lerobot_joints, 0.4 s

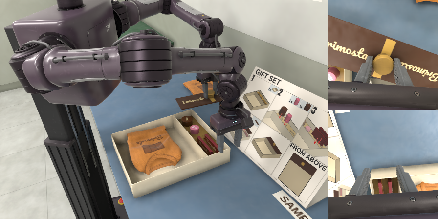R joints 101 13 -115 82 -69 13 32, 519 -45 142, 0 0 -100, -80 -60 0, 50. L joints 92 67 -106 111 -76 -5 86, 420 313 120, 1 0 -100, 73 68 1, 38. Torso joints 793. Base. Camera 537 -709 706, -26 80 -54, 96 25 -9
{"right_j1.pos": 100.5, "right_j2.pos": 13.1, "right_j3.pos": -114.8, "right_j4.pos": 82.0, "right_j5.pos": -68.9, "right_j6.pos": 13.1, "right_j7.pos": 32.4, "right_grip.pos": 45, "left_j1.pos": 92.0, "left_j2.pos": 67.4, "left_j3.pos": -105.9, "left_j4.pos": 111.2, "left_j5.pos": -75.9, "left_j6.pos": -5.0, "left_j7.pos": 86.0, "left_grip.pos": 34, "t1.pos": 793.4, "forward.pos": 0.0, "left.pos": 0.0, "turn_left.pos": 0.0}

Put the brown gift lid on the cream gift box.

{"right_j1.pos": 100.5, "right_j2.pos": 13.1, "right_j3.pos": -114.8, "right_j4.pos": 81.9, "right_j5.pos": -68.9, "right_j6.pos": 13.2, "right_j7.pos": 32.4, "right_grip.pos": 45, "left_j1.pos": 91.0, "left_j2.pos": 70.3, "left_j3.pos": -105.6, "left_j4.pos": 121.9, "left_j5.pos": -76.9, "left_j6.pos": -7.7, "left_j7.pos": 83.5, "left_grip.pos": 0, "t1.pos": 793.4, "forward.pos": 0.0, "left.pos": -0.2, "turn_left.pos": 0.0}
